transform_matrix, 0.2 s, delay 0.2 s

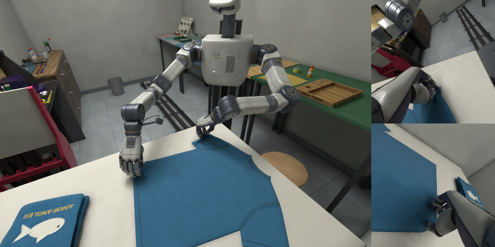R 811 -230 817, 3 1 -100, 97 24 3, 33, tips 14 23 124, 21 72 126, 4 71 126, -13 69 122, -27 71 110. L 539 -15 815, 0 0 -100, 36 93 0, 0, tips 15 -54 118, 22 -54 124, 4 -53 124, -12 -50 122, -28 -52 109. Base. Camera 1197 106 1362, -77 -26 -58, -29 96 -5
right matrix: -0.245 0.969 0.031 0.811 0.970 0.245 0.007 -0.230 -0.001 0.032 -0.999 0.817; gripper: 0.033; thumb: 0.014 0.023 0.124; index: 0.021 0.072 0.126; middle: 0.004 0.071 0.126; ring: -0.013 0.069 0.122; little: -0.027 0.071 0.110
left matrix: -0.932 0.362 0.004 0.539 0.362 0.932 -0.003 -0.015 -0.004 -0.001 -1.000 0.815; gripper: 0.000; thumb: 0.015 -0.054 0.118; index: 0.022 -0.054 0.124; middle: 0.004 -0.053 0.124; ring: -0.012 -0.050 0.122; little: -0.028 -0.052 0.109
base: 0.000 0.000 0.000

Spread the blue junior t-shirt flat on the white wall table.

right matrix: -0.245 0.969 0.030 0.811 0.970 0.245 0.007 -0.231 0.000 0.031 -1.000 0.812; gripper: 0.000; thumb: 0.018 0.059 0.112; index: 0.021 0.051 0.120; middle: 0.004 0.059 0.123; ring: -0.013 0.063 0.122; little: -0.027 0.064 0.110
left matrix: -0.932 0.362 0.003 0.540 0.362 0.932 -0.002 -0.015 -0.004 -0.001 -1.000 0.814; thumb: 0.021 -0.079 0.101; index: 0.019 -0.035 0.115; middle: 0.005 -0.043 0.119; ring: -0.012 -0.051 0.122; little: -0.027 -0.052 0.109
